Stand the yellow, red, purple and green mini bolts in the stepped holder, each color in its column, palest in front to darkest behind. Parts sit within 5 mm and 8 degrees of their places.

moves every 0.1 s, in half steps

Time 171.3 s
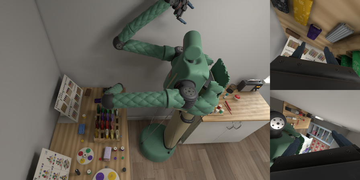C549 R613625557584552516535426558110e486687544 L448841515433574495524515404064e476723418

L448542524469528497500e504542548
L465536516484514500500e506540527
L479522507e506538509
L494510499500500500500e505532497
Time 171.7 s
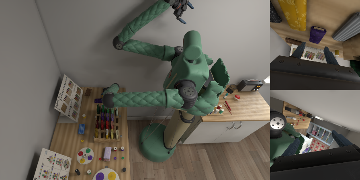C549 R613625557584552516535426558110e486687544 L439848519433574492512500401064e477730424

Le502516502
hold
hold
hold
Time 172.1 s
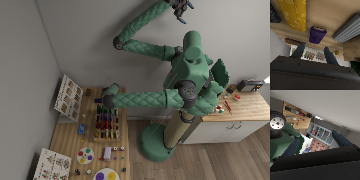C549 R613625557584552516535426558110e486687544 L439849519434574492512500401064e477730424

hold
L503498497
L503498495
hold
hold
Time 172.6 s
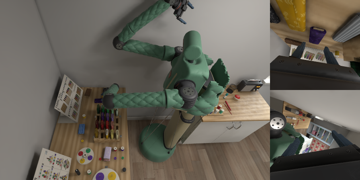C549 R613625557584552516535426558110e486687544 L439849519434574492512500401064e477730423

hold
hold
L503510497
L503526497
L504540499
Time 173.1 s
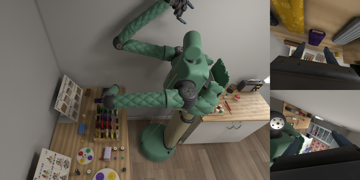C549 R613625557584552516535426558110e486687544 L439853518434574492512500401064e477732423

L502542500e513558501
L504542499e518572488
L503534497e515556493
L502522498e510534500
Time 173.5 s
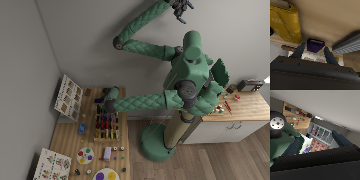C549 R613625557584552516535426558110e486687544 L439861518434574492512500401064e480743422

L502510498500502502460
L502502498500502500460
L502498500500500500460
L502498500500500500490
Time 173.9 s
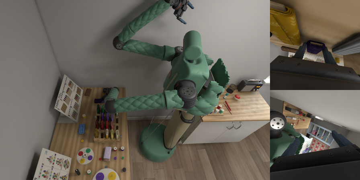C549 R613625557584552516535426558110e486687544 L439862518434574492512500401055e480744422

L502496500500500500490
L502488498500500500490
L499474496
L494442489502498502500
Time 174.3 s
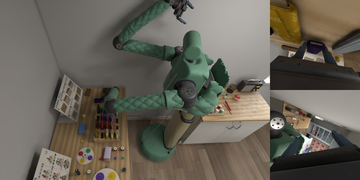C549 R613625557584552516535426558110e486687544 L439859518434574492512500401055e480743422

L488412482506494501500
L484398475521478502500e492458446
L486404472538462504500e501480430
L485416470548452506500e510508424
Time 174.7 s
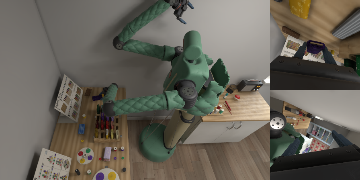C549 R613625557584552516535426558110e486687544 L436840513434574494530518406055e478735410

L483420471555446506500e515520421
L485426469557444506500e519528426
L484428467557442506500e521530430
L486430466555444506500
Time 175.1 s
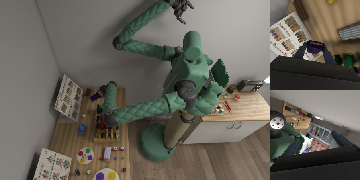C549 R613625557584552516535426558110e486687544 L432825507433574496560552439055e482739393

L488432464555444506500
L487432460557444508500
L488434454557444508500
L490436453555444506500e531532444
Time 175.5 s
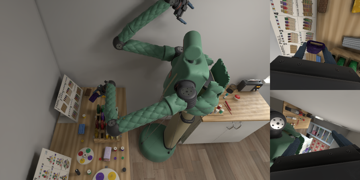C549 R613625557584552516535426558110e486687544 L429812498431572499572569491055e488746379

L489438449557442506500e532532448
L490442447557444506500e534534449
L496448444555446506500e538540449
L496448437555444506500e540540450
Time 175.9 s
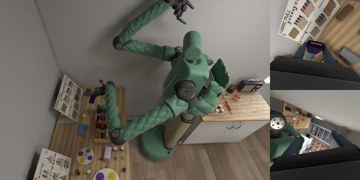C549 R613625556584552516535426558110e486687544 L427801487429570499562563546055e495752367

L500456436555444506500e543540454
L503462432557442506500e547542453
L507470431555444506500e549544454
L513478430555444506500e552546456
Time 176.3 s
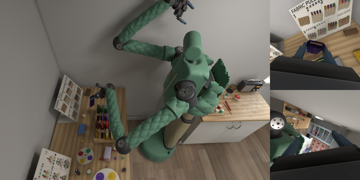C549 R613625556584552516535426558110e486687544 L427794472427568498533538587055e505760355

L519484426555444506500e558546455
L528496424553446507500e563546451
L537506428544454507500e563540453
L547524436531468503500e561532454
